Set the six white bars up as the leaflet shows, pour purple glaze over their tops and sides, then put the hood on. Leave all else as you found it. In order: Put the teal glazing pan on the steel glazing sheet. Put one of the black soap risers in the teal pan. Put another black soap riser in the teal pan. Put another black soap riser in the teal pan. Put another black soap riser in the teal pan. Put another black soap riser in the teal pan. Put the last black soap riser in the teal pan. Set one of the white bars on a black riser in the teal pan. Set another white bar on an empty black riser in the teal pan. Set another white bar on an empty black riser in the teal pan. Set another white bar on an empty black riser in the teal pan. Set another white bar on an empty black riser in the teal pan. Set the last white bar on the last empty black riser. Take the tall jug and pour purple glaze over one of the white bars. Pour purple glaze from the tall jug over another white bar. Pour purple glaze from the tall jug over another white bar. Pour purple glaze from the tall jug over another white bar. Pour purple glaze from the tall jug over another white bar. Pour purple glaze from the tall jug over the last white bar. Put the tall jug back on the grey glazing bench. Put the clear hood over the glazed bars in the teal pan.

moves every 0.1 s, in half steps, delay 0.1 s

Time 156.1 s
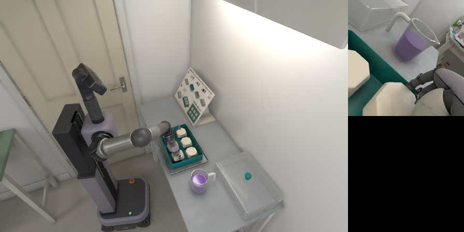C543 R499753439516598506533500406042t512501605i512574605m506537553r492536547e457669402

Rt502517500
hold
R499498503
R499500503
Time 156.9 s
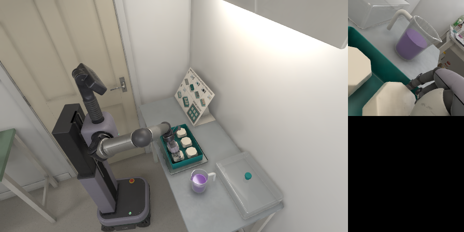C543 R499755439516598506533500406042t514501605i512574605m506537553r492536547e458670403

R498512501
R498512501
R498512501
hold
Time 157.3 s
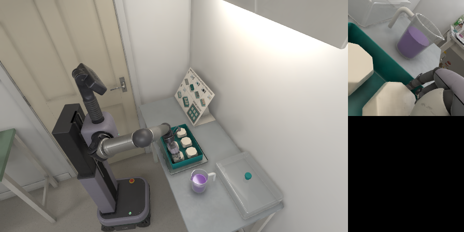C543 R499757439516598506533500406042t514501605i512574605m506537553r492536547e458671403

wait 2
Rt500510500i501491500
R498498501t500502500i500498500
Rt500499500i500501500
R498492501t500497500i500502500
R498470501t500496500i500503500
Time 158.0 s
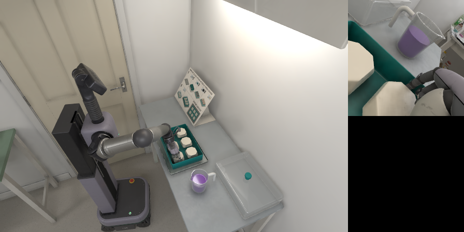C543 R499758439516598506533500406044t514500605i512576605m506537553r492536547e459671403

R498442501i500503500
R498410501t500499500i500505500m500499502r500499502
R499388503t499501500i500504500m500500505r500499504
R499390503t499500500i500503500m500500505r500499504
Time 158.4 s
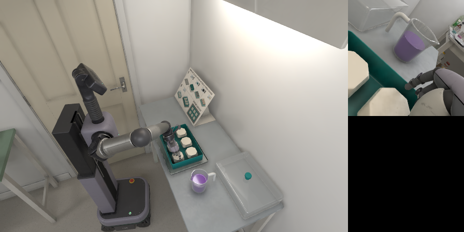C543 R499750439516598506533500406050t514496605i512579605m506537553r492536547e456668402

R499406503t499500500m500500505r500499505
R498438501m500500505r500499504
Rr500499504
hold
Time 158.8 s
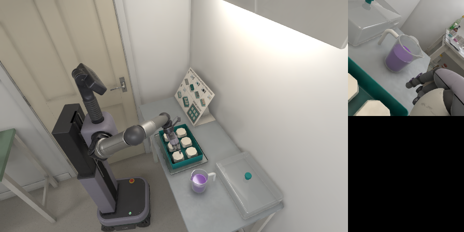C543 R499734439516598506533500406051t513496605i512583605m506537559r492534553e451661399

hold
Rm500500501
hold
B500498501
B501493504
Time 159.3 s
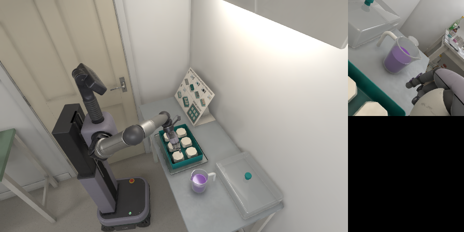C543 R499733439516598506533500406051t513496605i512583605m506537562r492534555e450660398

B502484509
B504476515
B505468520
R501500497 B507460524
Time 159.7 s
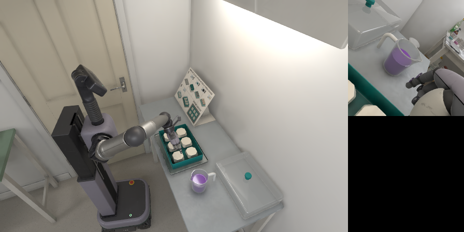C543 R500733437516598506536500407051t513496605i512583605m506537562r492534555e453660394

B508454527
B509448531
B509443534
B510439537
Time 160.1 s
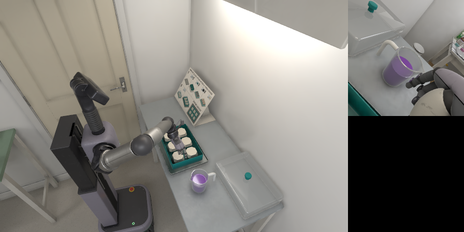C543 R507733428516598507543500410051t513496605i512583605m506537562r492534555e463660382

B512436539
B512433540
B512432541
B512432541
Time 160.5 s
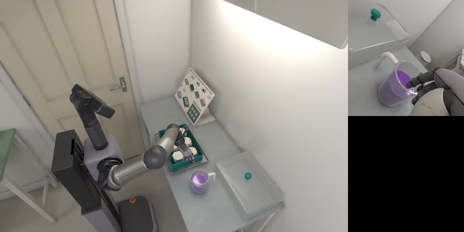C543 R517733416515598509554500416051t513496605i512583605m506537562r492534555e479660365

B512432541
B512434540
B512437538
B511441535
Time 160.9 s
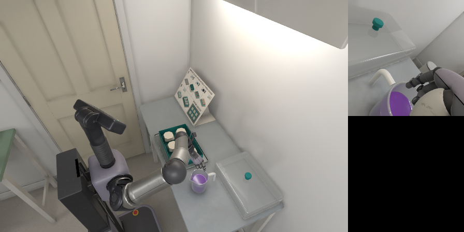C543 R529733405513598511564500423051t513496605i512583605m506537562r492534555e498660350

B509446533
B508451530
B507457526
B506464521
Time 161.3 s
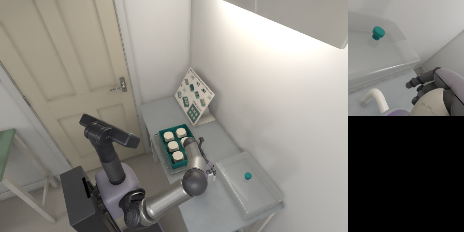C543 R541733397512598512572500430051t513496605i512583605m506537562r492534555e515660340

B504471517
B503479513
B502488508
hold
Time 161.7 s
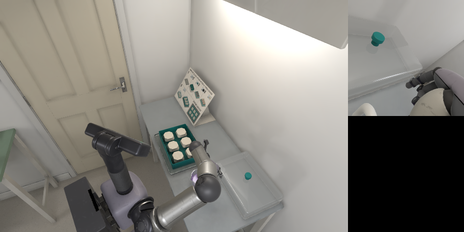C543 R547733394511598513575500434051t513496605i512583605m506537562r492534555e525660335

hold
hold
hold
hold
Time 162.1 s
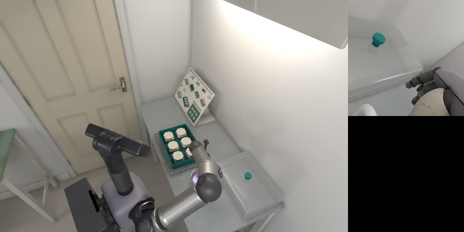C543 R547733394512598513576500435051t513496605i512583605m506537562r492534555e525660335

hold
hold
R497498499502498499500
R495500494511490499500
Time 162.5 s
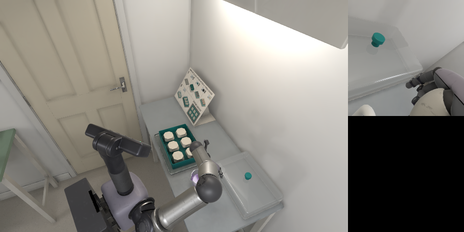C543 R547733394511598513576500435051t513496605i512583605m506537562r492534555e525660334

R494500487523478498500
R492500484531470496500
R491498480536468496500
R489500481536466496500
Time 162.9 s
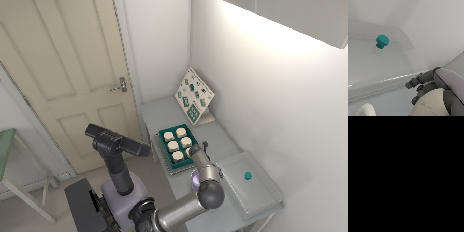C543 R547733392511597524581505442051t513496605i512583605m506537562r492534555e527660327

R490500483537466498500
R490502483537466498500
R490502483537466498500
R490502483536466496500
